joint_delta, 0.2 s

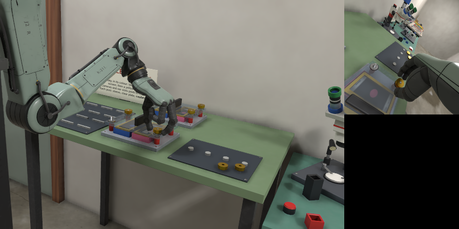R joints 15 1 116 -40 -107 67, 435 -221 66, 0 -2 -100, -12 -99 2, 36, tips 19 28 148, 31 83 150, 8 84 150, -13 49 77. Torso joints 667. Camera -491 -542 431, 91 27 -31, 31 -95 8

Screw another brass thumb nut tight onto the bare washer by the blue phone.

R500500500500500500498t501502500i500500500m500499500r500500503
